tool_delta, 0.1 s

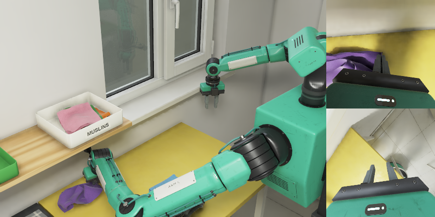R 234 965 1738, 0 100 0, 98 0 21, 34. L -291 1111 1340, -25 88 40, 86 1 51, 2. Base. Camera 1907, 0 49 87, 100 0 0

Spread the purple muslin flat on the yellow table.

R500500500 L500503500500500500502 B500500500
